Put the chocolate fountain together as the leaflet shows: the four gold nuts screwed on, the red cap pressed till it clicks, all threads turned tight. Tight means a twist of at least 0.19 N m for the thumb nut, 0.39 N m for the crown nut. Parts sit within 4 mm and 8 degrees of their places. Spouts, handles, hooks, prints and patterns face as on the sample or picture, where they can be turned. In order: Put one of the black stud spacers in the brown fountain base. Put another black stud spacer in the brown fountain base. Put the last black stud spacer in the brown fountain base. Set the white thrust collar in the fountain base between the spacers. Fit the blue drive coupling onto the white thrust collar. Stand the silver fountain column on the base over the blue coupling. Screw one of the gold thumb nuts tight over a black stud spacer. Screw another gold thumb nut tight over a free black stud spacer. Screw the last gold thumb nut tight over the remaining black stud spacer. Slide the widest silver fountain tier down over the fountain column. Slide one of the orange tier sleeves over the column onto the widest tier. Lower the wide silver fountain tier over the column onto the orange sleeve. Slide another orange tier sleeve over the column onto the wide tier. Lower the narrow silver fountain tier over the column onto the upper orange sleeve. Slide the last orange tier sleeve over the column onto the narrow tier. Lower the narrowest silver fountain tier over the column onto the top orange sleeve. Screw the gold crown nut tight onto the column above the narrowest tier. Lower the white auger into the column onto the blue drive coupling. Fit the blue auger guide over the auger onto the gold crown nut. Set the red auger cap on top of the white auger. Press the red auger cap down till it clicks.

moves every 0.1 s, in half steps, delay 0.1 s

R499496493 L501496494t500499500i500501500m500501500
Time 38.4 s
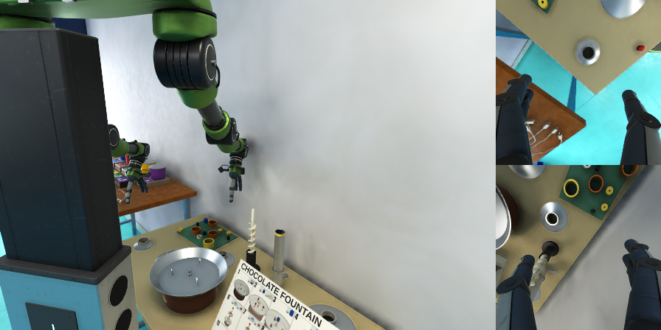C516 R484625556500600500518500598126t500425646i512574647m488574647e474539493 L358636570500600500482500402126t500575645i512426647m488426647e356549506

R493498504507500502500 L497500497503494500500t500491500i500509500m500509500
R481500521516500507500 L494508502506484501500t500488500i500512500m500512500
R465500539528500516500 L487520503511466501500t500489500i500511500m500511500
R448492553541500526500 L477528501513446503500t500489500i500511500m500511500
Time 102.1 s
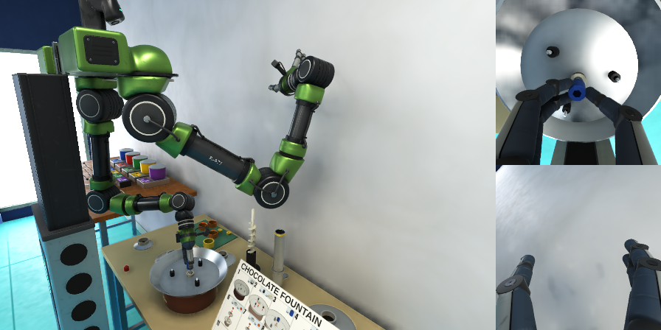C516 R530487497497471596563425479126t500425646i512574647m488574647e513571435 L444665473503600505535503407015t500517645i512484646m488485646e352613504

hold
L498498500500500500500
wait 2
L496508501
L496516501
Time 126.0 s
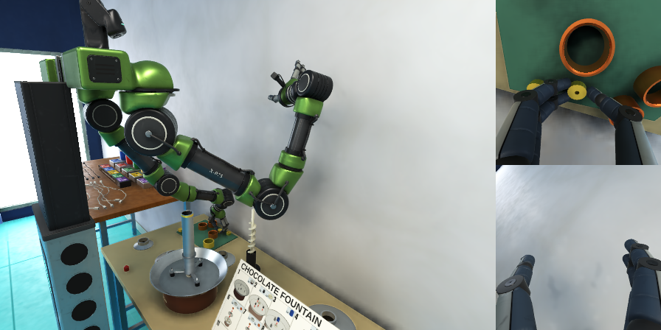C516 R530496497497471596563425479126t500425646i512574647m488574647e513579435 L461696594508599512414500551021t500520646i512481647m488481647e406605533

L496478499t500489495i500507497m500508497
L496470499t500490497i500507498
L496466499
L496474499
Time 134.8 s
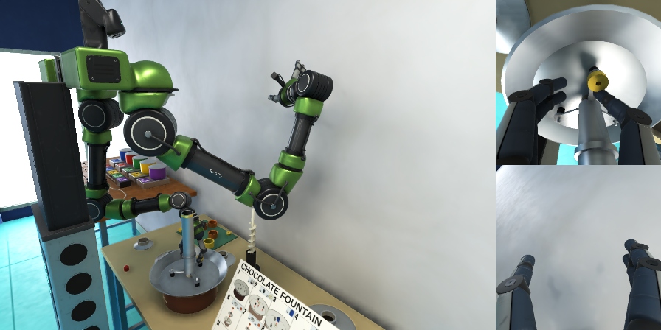C516 R530496497497470596563425479126t500425646i512574647m488574647e513579435 L443668488494599487589499455038t500531646i512475647m488475647e345620502

L492500535t500492498
L501500539t500493498
L510500535
L516500528t500502501
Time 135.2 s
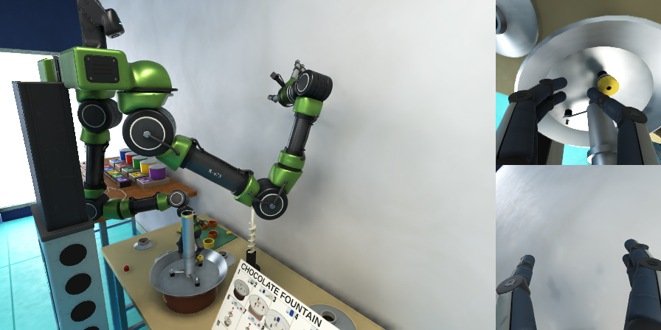C516 R530496497497471596563425479126t500425646i512574647m488574647e513579435 L441668492494599488589499454028t500520644i512475647m488475647e343620500

L520500519t500504501
L523500514t500506502
L525500506t500507502
L527500498t500509503
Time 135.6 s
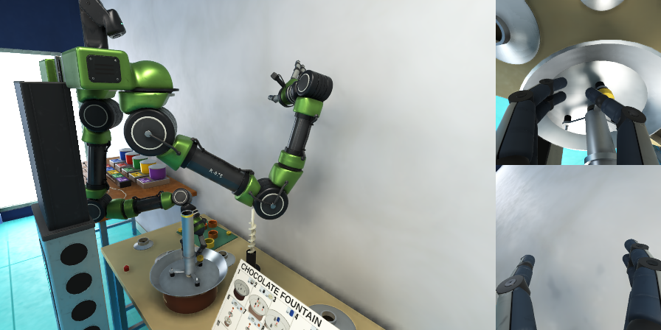C516 R530496498497471596563425479126t500425646i512574647m488574647e513579435 L444668496494599488589500455026t500519643i512475647m488475647e346620500

L529500490t500511503
L527500482t500513503
L521500474t500515503
L512500468t500512502
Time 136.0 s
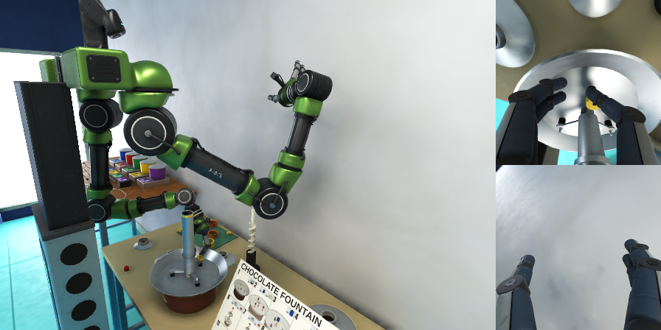C516 R530496498497471596563425479126t500425646i512574647m488574647e513579435 L448668497495599488590500455027t500520644i512475647m488475647e350621501

L502500467
L497500470
L503500478t500495499
L510500484t500493499
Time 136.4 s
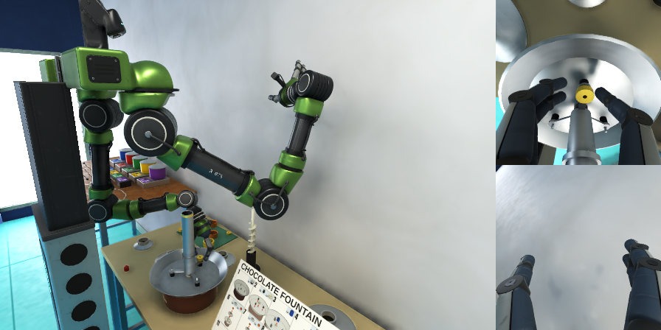C516 R530496497497470595563425479126t500425646i512574647m488574647e513579435 L450668491494599488589500455041t500534647i512475647m488475647e351621501

L513498489
L508498494
hold
hold
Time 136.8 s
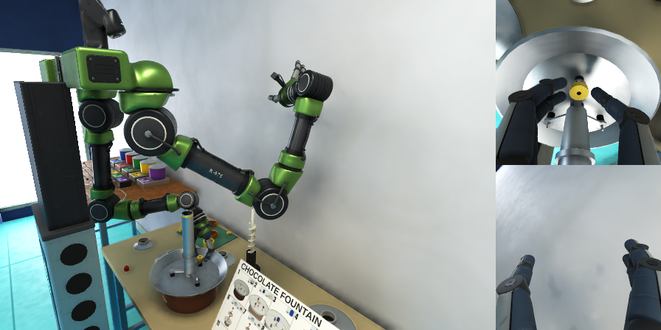C516 R530496498497471596563425479126t500425646i512574647m488574647e513579435 L452668489494599488589500455035t500527646i512475647m488475647e353621502

Lt500499500
hold
hold
hold
L493500504
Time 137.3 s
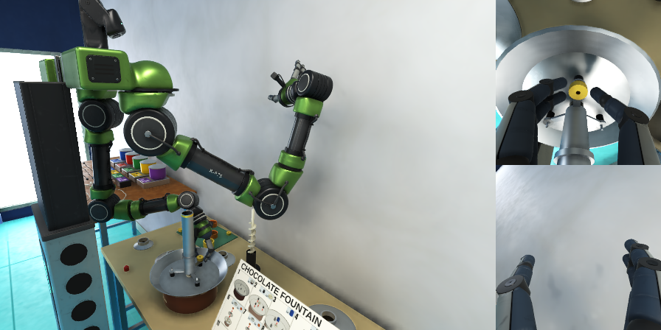C516 R530496497497471596563425479126t500425646i512574647m488574647e513579435 L452668489494599488589500455034t500526646i512475647m488475647e353621502

L486500505
L479502501
L475500494
L472500489
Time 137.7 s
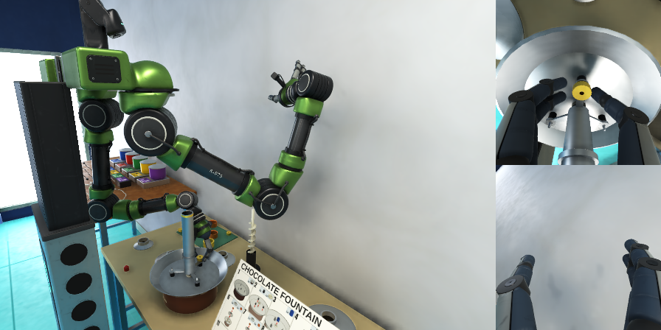C516 R530496497497471596563425479126t500425646i512574647m488574647e513579435 L450668489494599488589500455034t500527646i512475647m488475647e352621502

L470500489
L468500495t500497499
L467500500t500496499
L467500509t500495499
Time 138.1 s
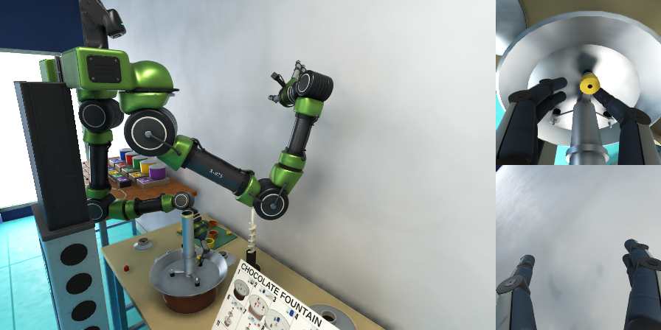C516 R530496497497471596563425479126t500425646i512574647m488574647e513579435 L446668488494599488589500455038t500530646i512475647m488475647e348621502

L472500516t500493498
L478500524t500492498
L483500529t500491498
L494500535t500492498
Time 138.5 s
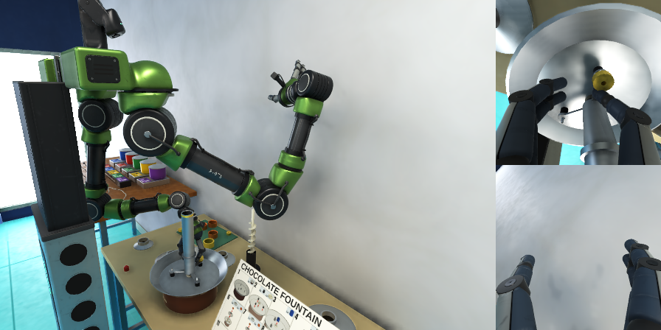C516 R530496497497470595563425479126t500425646i512574647m488574647e513579435 L442668489494599487589500454036t500529646i512475647m488475647e344620501

L501500539t500494499
L510500535
L516500528t500502501
L520500519t500504502
